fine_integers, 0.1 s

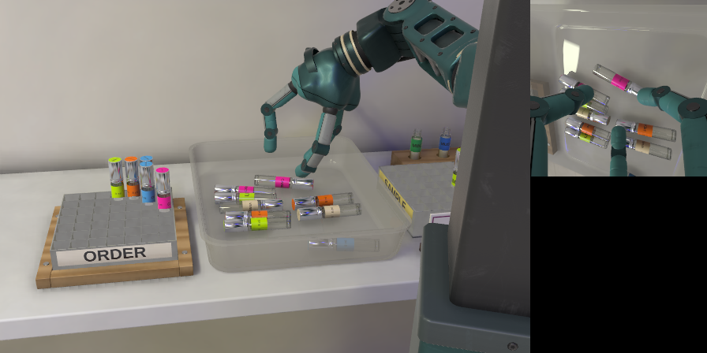R 366 288 64, -6 33 -94, -5 -94 -33, 54, tips 0 -39 153, 28 16 153, -30 17 153. Base. Camera -459 135 427, 88 21 -43, 24 -97 1
36596,28818,6369,-28031,618,974,5388,0,-3933,15267,2781,1606,15288,-2968,1713,15300,0,0,0

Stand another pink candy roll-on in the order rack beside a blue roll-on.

37289,28321,6099,-26981,-1014,859,3278,0,-2739,15267,2014,1198,15284,-1918,1064,15301,5,0,0
